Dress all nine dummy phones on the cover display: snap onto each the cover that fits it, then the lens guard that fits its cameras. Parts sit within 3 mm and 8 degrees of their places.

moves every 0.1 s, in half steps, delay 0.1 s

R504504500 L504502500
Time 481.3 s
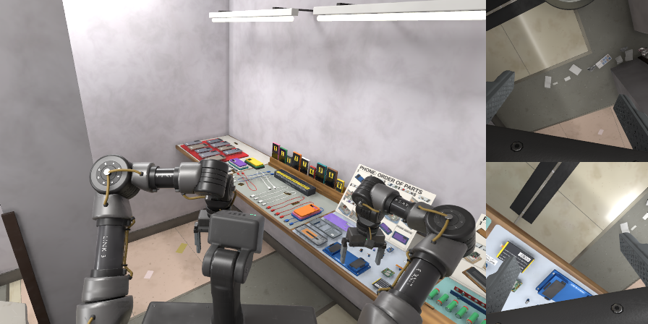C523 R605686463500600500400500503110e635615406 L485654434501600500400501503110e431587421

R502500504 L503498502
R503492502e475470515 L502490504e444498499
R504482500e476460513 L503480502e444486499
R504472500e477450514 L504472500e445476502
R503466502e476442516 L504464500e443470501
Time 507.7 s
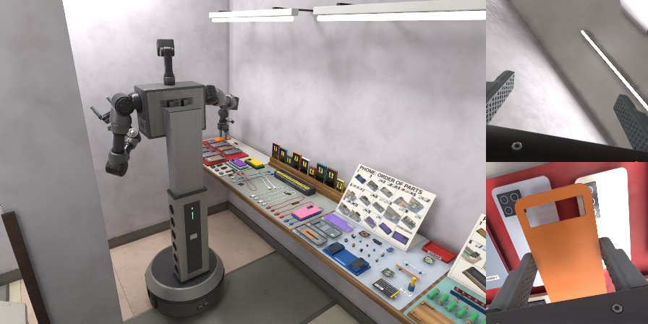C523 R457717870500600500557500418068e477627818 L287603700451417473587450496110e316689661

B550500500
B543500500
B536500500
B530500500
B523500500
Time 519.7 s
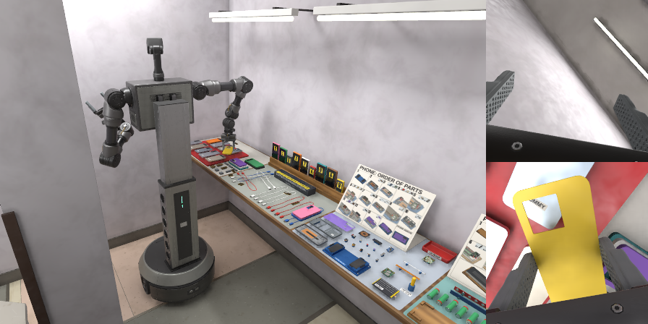C523 R471721814500600500598500478068e503595816 L267603728451417474586450497110e298689686

R407504547500540500500
R408502548500540500500
R405502550500542500500
R404506547500542500500
R404508547500542500500e427582547
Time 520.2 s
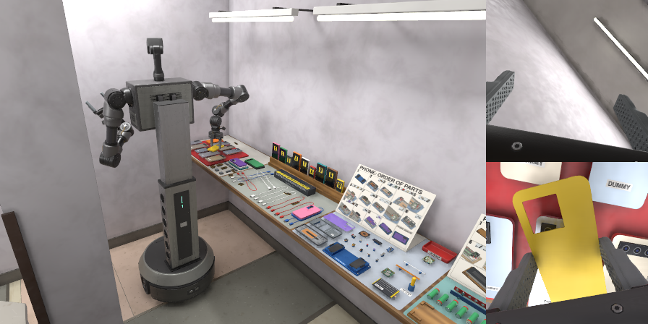C523 R445721827500600500583500444068e497614822 L268603728451417474586450497110e298689686

R413510544500538500500
R423512540501534498500
R444518527501528498500
R465520516500520500500
R484514507
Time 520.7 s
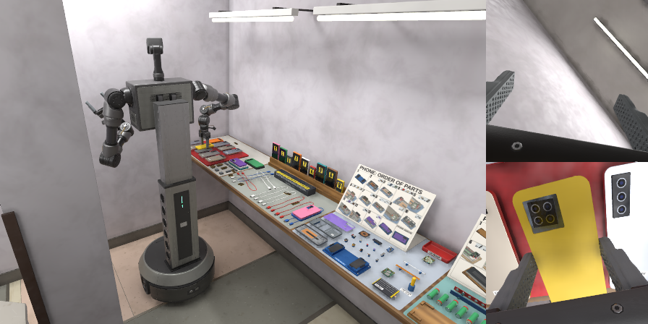C523 R423724839500600500560500420068e480630831 L267603728451417474586450497110e298689686

hold
hold
hold
R502510497
R505520496
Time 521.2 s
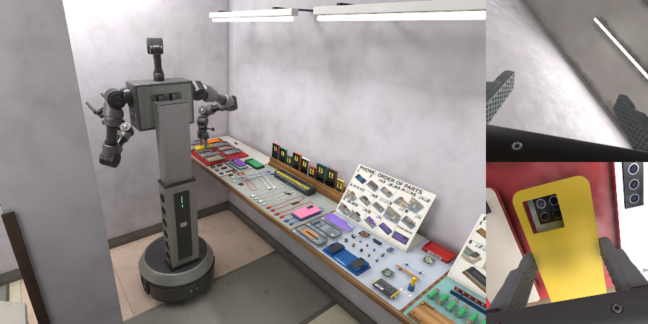C523 R421725840500600500556500417068e478632832 L268603728451417474586450497110e298689686

R505524496
R505522496
R502520497
R501520498
R501520498
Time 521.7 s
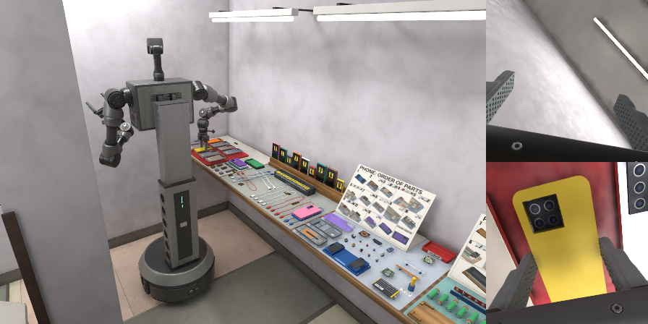C523 R421730840500600500556500417068e478634831 L268603728451417474586450497110e298689686

R501518498
R504514498
hold
R504508498
R504504498500500500514
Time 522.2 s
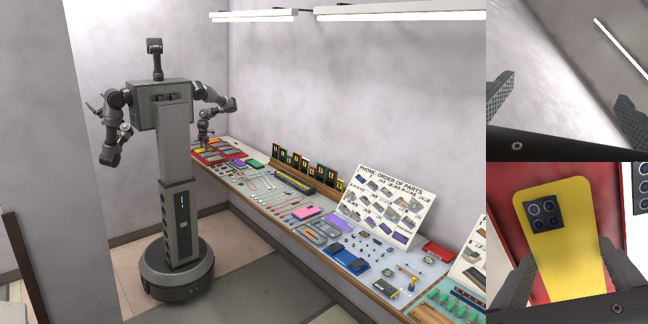C523 R421732840500600500556500417068e477635831 L267603728451417474586450497110e298689686

R504502498500500500507
hold
hold
hold
hold
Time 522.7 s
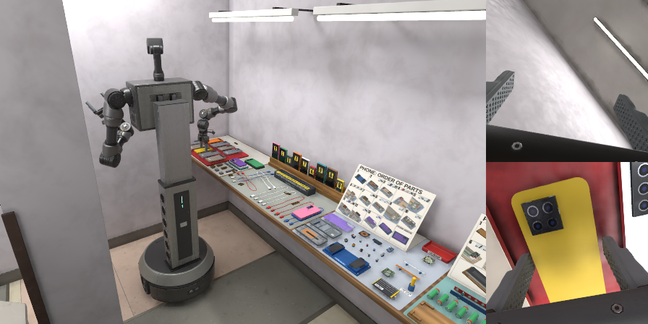C523 R422732840500600499556499417075e478635831 L268603728451417474586450497110e298689686

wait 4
R500500500
hold
hold
hold
R502478497
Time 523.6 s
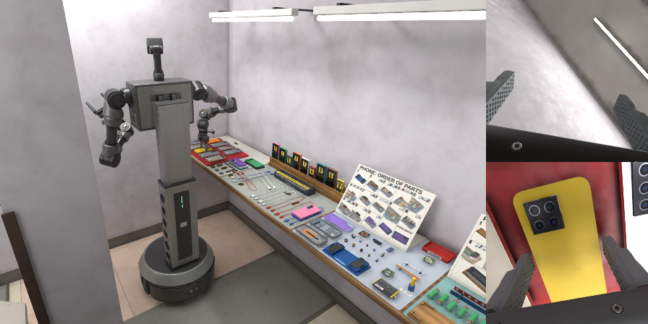C523 R421732840500600499556500417075e478635831 L267603728451417474586450497110e298689686

R504454493
R523436477
R547436456500502500516
R570456434
R583480419
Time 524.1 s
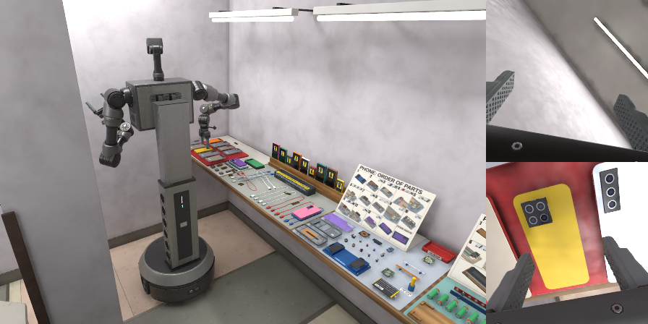C523 R426720835500600500556500417075e484627830 L267603729451417474586450497110e298689686

R590494412
R588498411
R584502415
R582502418
R576502424
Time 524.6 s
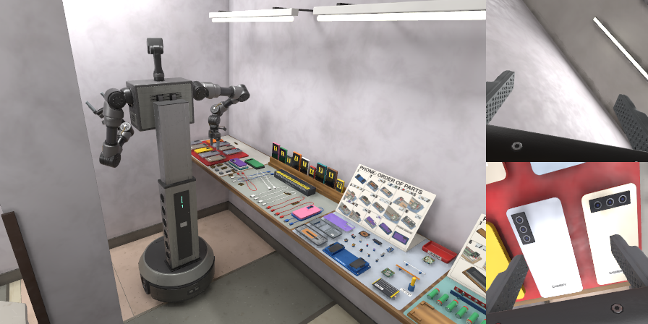C523 R448717813500600500556500417091e500608820 L268603728451417474587450497110e298689686

R574502428
R573502429
R573502429
R574502428
R576502424
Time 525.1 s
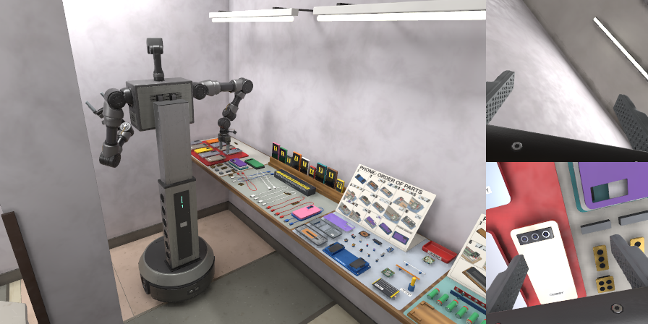C523 R468717795501600499556499417091e504595815 L268603728451417474587450497110e298689686

R580502422
R583502417
R586504414
R587504412
R588504411
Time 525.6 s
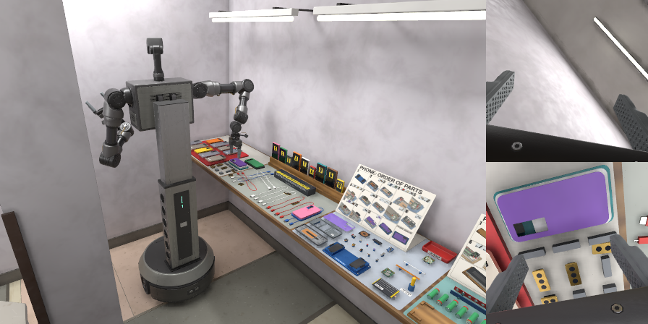C523 R490717773500600499556499417091e506600812 L267603728451417474587450497110e298689686

R588504411
R585504416
R577502425e509548466
R560502443
R540504461
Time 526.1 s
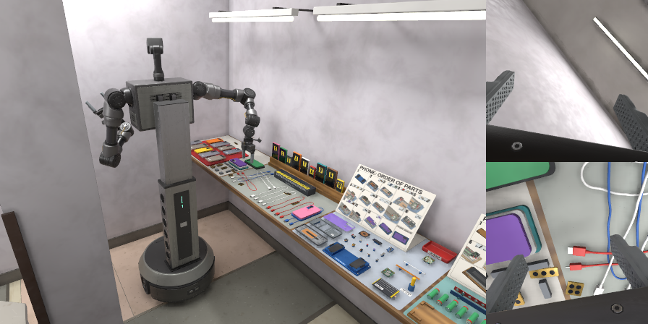C523 R512717752500600499556500417091e509615802 L268603728451417474587450497110e298689686

R522502478
hold
hold
hold
hold
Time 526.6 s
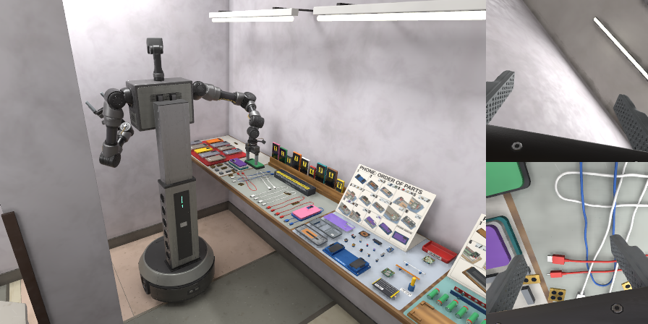C523 R518717746500600500556500417091e510619798 L267603728451417474586450497110e298689686

hold
R504504498
hold
hold
R501504498
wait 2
B499500500
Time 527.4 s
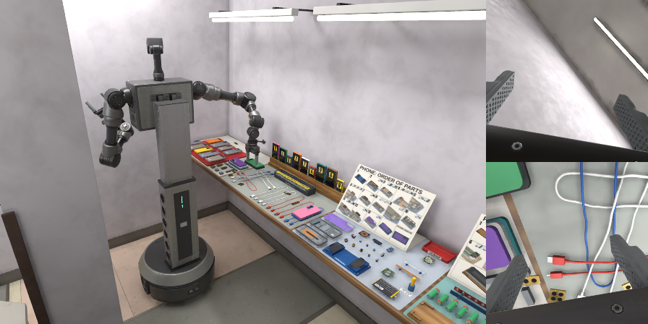C523 R518717747500600500556500417091e510620798 L267603728451417474586450497110e298689686

B494500500
B486500500
B478500500
B470500500
B463500499
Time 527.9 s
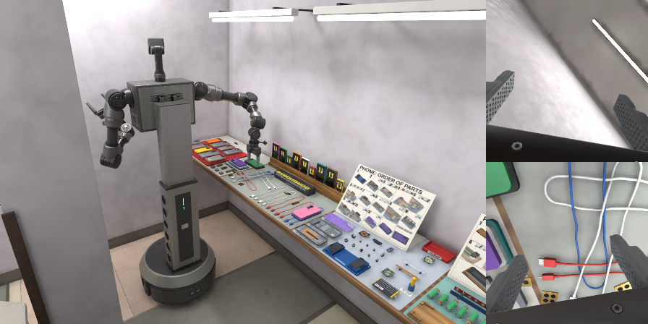C523 R520717743500600499556499417091e513619795 L270603725451417474587450497110e301689683

B457500499
B452500499
B446500500
B440500500
B436500500
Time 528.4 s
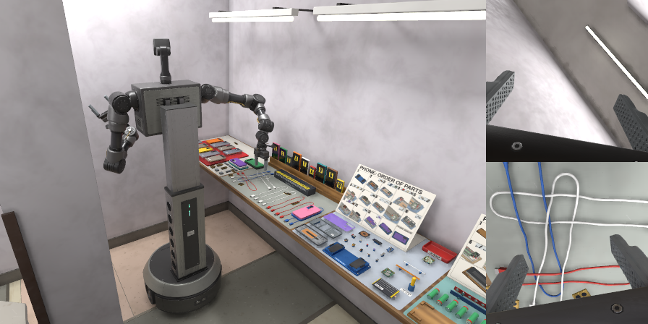C523 R534717723500600499556499417091e526618775 L284603705451417474586450497110e314689664

B434500500
B429500500
B429500500
B428500500
B428500500
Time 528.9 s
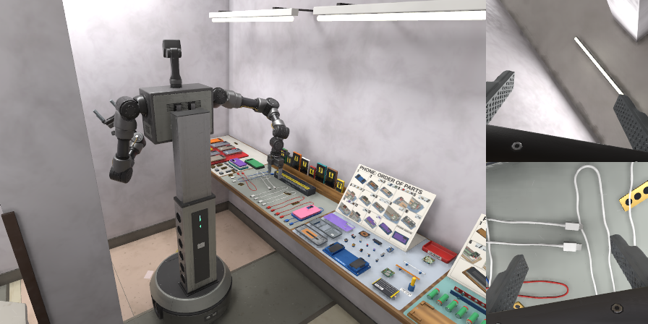C523 R555717693500600500556500417091e547618745 L305603674451417474587450497110e335689634

B429500500
B430500500
B430500499
B435500499
B438500500
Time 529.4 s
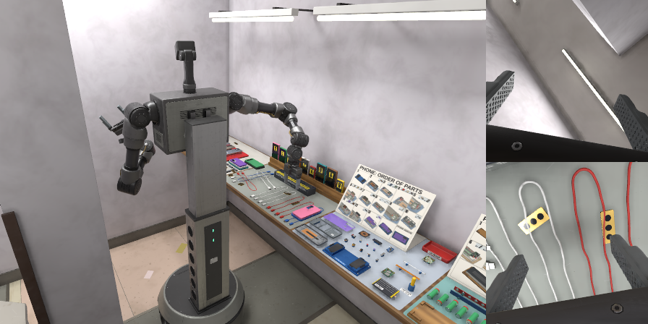C523 R577718660500600500555500417091e569618714 L328603641451417473587450496110e356689603

B442500500
B447500500
B453500500
B459500500
B466500500
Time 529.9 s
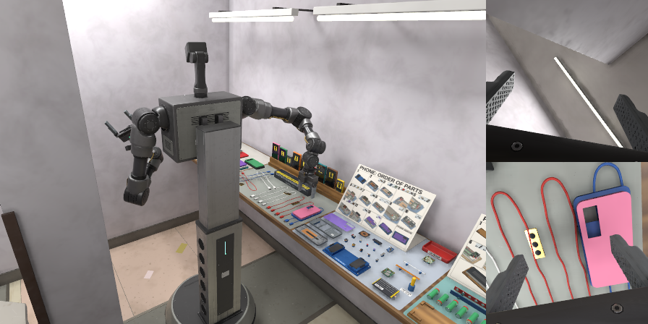C523 R595718635500600500555500417091e586618689 L345603617451417473587450496110e374689577

B471500497
B479500497
B487500500
hold
hold
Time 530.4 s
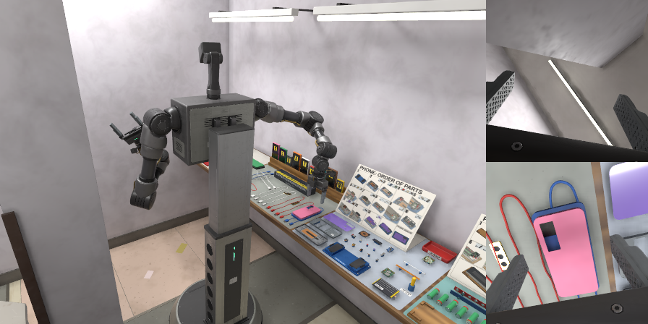C523 R604718623500600500555500417091e594619676 L354602605451417473587451496110e380689564

hold
hold
hold
hold
hold
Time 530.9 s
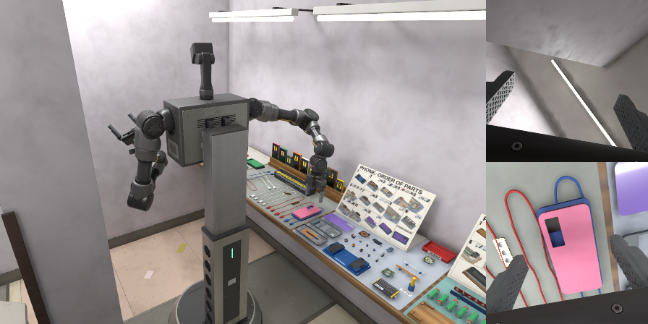C523 R603718626499600499556500417091e594618678 L353603609451417474587450497110e382689567

hold
hold
hold
R511508504
hold
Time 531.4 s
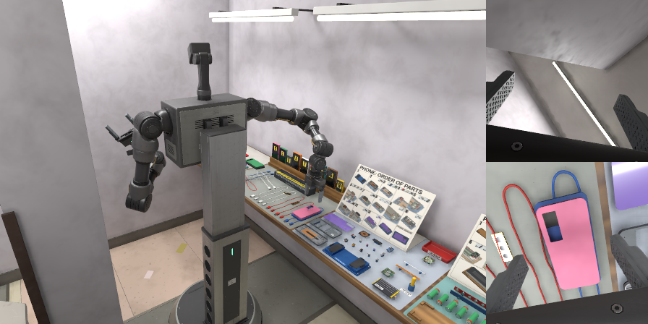C523 R600716625501600500556499417091e594618678 L349604606450417474586449496110e381689566

hold
hold
hold
R500500500
hold
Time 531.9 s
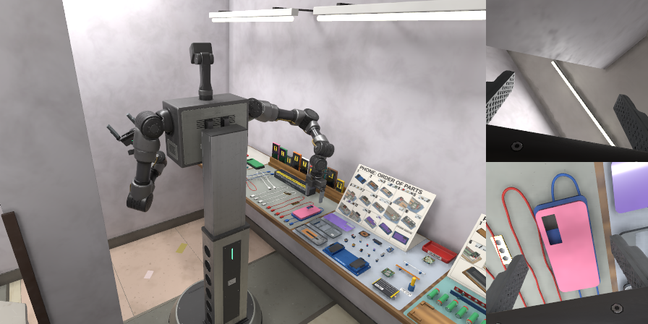C523 R601717625500600500556500417091e594618678 L351604606451417474586450496110e381689566

hold
hold
hold
hold
R483510490
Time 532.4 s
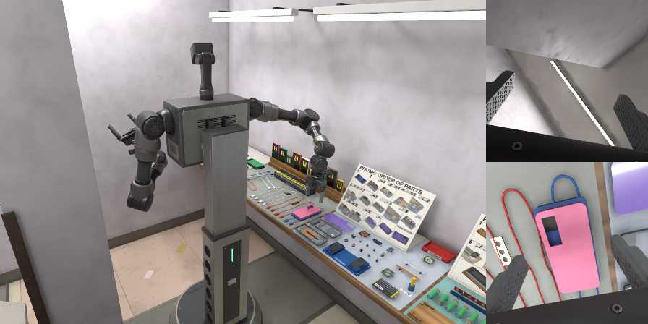C523 R602717625500600500556500417091e594618678 L352603607451417474587450496110e381689566

R466524482
R458544477
R460558478
R473560486
R489554496
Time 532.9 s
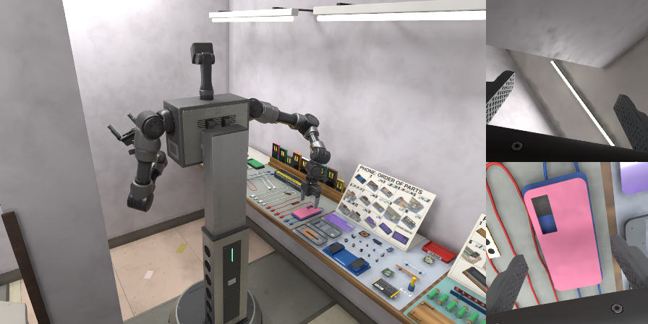C523 R594726620500600500556500417091e593626674 L352603607451417474587450496110e381689566

R497544501
R499532502
R500514500
R498504499
hold
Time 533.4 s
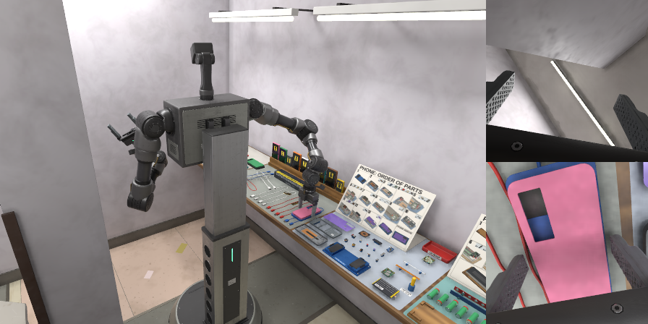C523 R592736620500600500556500417091e592632671 L352603607451417474587450497110e381689566

hold
hold
hold
R500498500
R500496500
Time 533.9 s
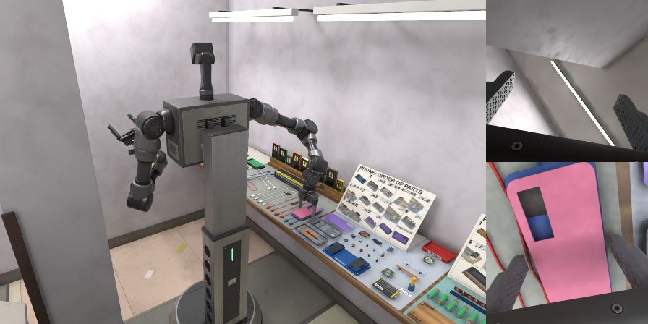C523 R592736620500600500556500417091e592632671 L352603607451417474587450497110e381689566

hold
R500498500
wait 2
R500500500500500500460
R498500499500500500460
R498500499500500500460
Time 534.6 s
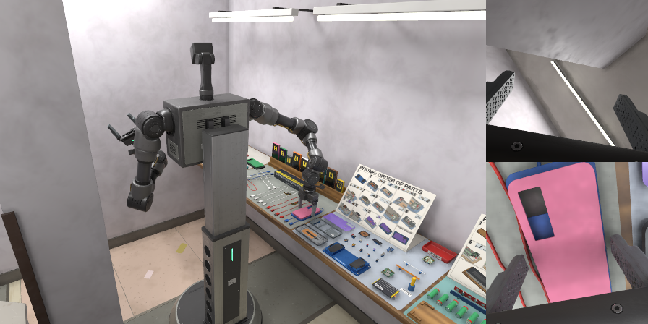C523 R592736620500600500556500417089e592632672 L352603607451417474587450496110e381689566

R500500500500500500460
R500500500500500500490
R500500500500500500490
R500488500500500500490
R503466499
R496440507
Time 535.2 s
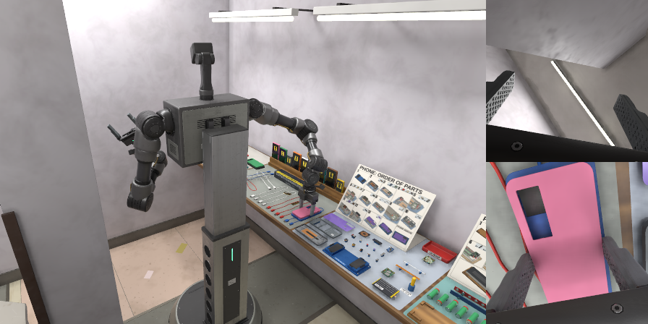C523 R592735620500600500556500417074e592631672 L352603607451417474587450496110e381689566

R478422524
R459428550
R441452574
R428474590
R422488595
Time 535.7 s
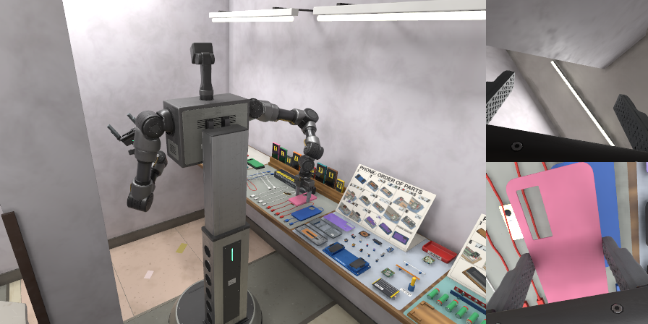C523 R585719629501600500556499417074e593616681 L352603607451417474587450496110e381689566

R423494594
R426496589
R429498583
R433500581
R438500577
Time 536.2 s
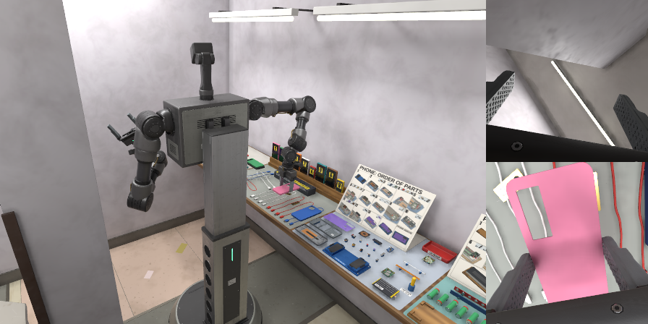C523 R564717654500600500556500417074e589600691 L352603607451417474586450496110e381689566

R442500573
R442502570
R444500569
R443500571
R442500573498498499500
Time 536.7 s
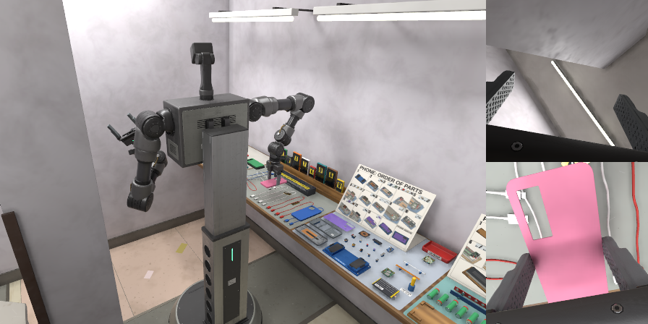C523 R548717674500600500555500417074e587598694 L352603607451417474587450496110e381689566

R438500577
R435498582
R432498585
R428498590e456562539
R424498592
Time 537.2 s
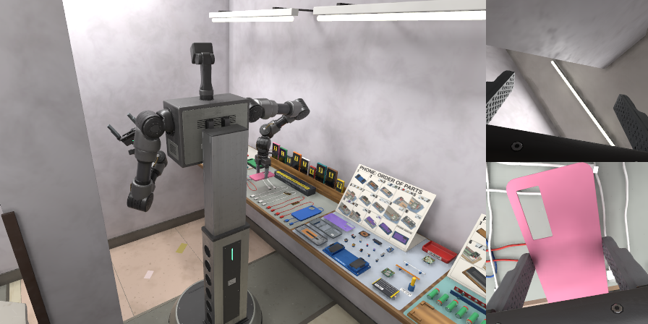C523 R531717695500600499556500417074e582610699 L352603607451417474587450496110e381689566

R422498595
R422502595
R421502597
R419502596e417528553
R419500596e410502560
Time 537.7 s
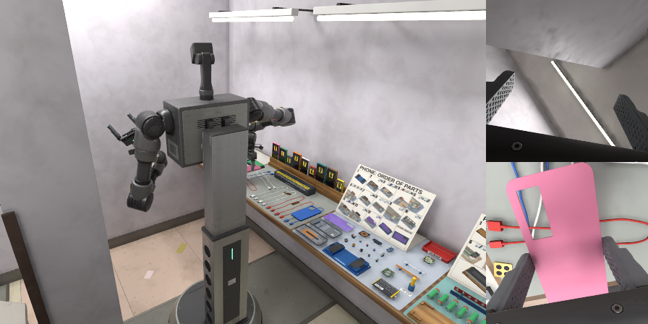C523 R510717721500600499556499417074e565625711 L352603607451417474586450496110e381689566

R420498599e408488559
R423498598e405486553
R420498599
R422498595
R425500590
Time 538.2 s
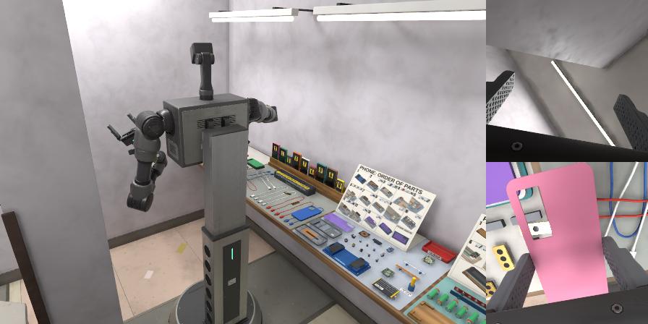C523 R488716747500600498556499417074e540624725 L352603607451417474586450496110e381689566

R430500586
R442500570
R459500550503498499500
R475500530
R491500511502500501500
